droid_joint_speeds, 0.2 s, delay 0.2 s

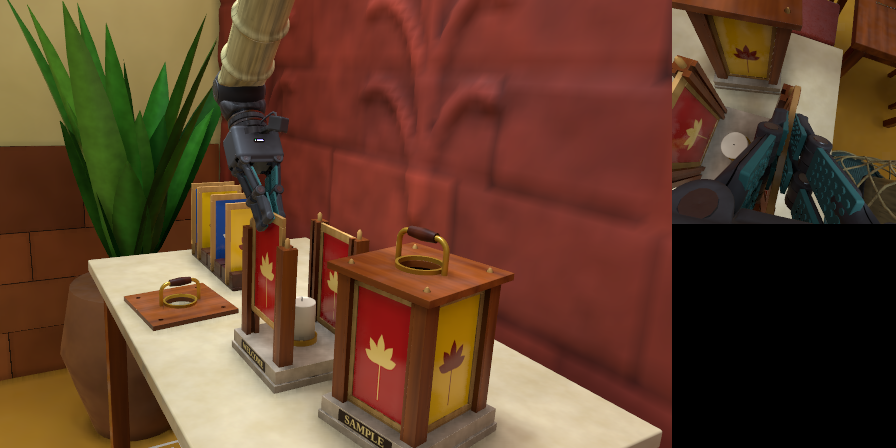R joints 123 16 49 117 -73 -87 -7, 596 -97 1020, -1 -59 -81, -100 1 1, 5. Torso joints 688. Base. Camera 223 -915 1233, 50 83 -24, 86 -51 5

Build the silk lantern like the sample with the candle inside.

[-0.11, -0.04, -0.05, -0.03, -0.08, 0.06, 0.05, 1.00, 0.006, 0.000, 0.000, 0.00]
